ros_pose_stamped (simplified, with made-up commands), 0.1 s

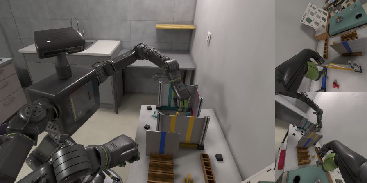R 434 -226 337, 12 32 -94, 33 88 34, 17, tips 15 31 124, 24 63 125, 6 63 125, -10 40 66, -21 40 59. L 520 226 256, 4 11 -99, -75 66 5, 20, tips 15 -29 124, 24 -64 125, 7 -65 125, -10 -40 66, -22 -39 59. Base. Camera 605 -554 793, -33 80 -50, 93 37 0
right_pose: {position: {x: 0.4335, y: -0.2258, z: 0.3371}, orientation: {x: 0.174, y: 0.969, z: 0.170, w: 0.029}}
right_gripper: {position: 0.0171}
right_thumb: {thumb_x: 0.0149, thumb_y: 0.0307, thumb_z: 0.1243}
right_index: {index_x: 0.0236, index_y: 0.0626, index_z: 0.1252}
right_middle: {middle_x: 0.0064, middle_y: 0.0630, middle_z: 0.1253}
right_ring: {ring_x: -0.0098, ring_y: 0.0400, ring_z: 0.0663}
right_little: {little_x: -0.0209, little_y: 0.0396, little_z: 0.0594}
left_pose: {position: {x: 0.5198, y: 0.2257, z: 0.2557}, orientation: {x: -0.409, y: 0.911, z: 0.043, w: 0.039}}
left_gripper: {position: 0.0202}
left_thumb: {thumb_x: 0.0148, thumb_y: -0.0294, thumb_z: 0.1242}
left_index: {index_x: 0.0240, index_y: -0.0643, index_z: 0.1252}
left_middle: {middle_x: 0.0068, middle_y: -0.0649, middle_z: 0.1250}
left_ring: {ring_x: -0.0102, ring_y: -0.0399, ring_z: 0.0662}
left_little: {little_x: -0.0218, little_y: -0.0386, little_z: 0.0590}
base: {forward: 0.0000, left: 0.0000, turn_left: 0.000}

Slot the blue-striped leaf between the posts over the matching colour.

right_pose: {position: {x: 0.4335, y: -0.2258, z: 0.3369}, orientation: {x: 0.174, y: 0.969, z: 0.170, w: 0.030}}
right_gripper: {position: 0.0176}
right_thumb: {thumb_x: 0.0150, thumb_y: 0.0301, thumb_z: 0.1242}
right_middle: {middle_x: 0.0064, middle_y: 0.0631, middle_z: 0.1253}
right_ring: {ring_x: -0.0099, ring_y: 0.0400, ring_z: 0.0662}
right_little: {little_x: -0.0206, little_y: 0.0396, little_z: 0.0596}
left_pose: {position: {x: 0.5071, y: 0.1819, z: 0.2517}, orientation: {x: -0.336, y: 0.941, z: 0.036, w: 0.029}}
left_thumb: {thumb_x: 0.0148, thumb_y: -0.0295, thumb_z: 0.1242}
left_index: {index_x: 0.0240, index_y: -0.0642, index_z: 0.1252}
left_middle: {middle_x: 0.0067, middle_y: -0.0648, middle_z: 0.1250}
left_ring: {ring_x: -0.0103, ring_y: -0.0399, ring_z: 0.0663}
left_little: {little_x: -0.0215, little_y: -0.0386, little_z: 0.0590}
base: {forward: 0.0000, left: 0.0001, turn_left: 0.000}
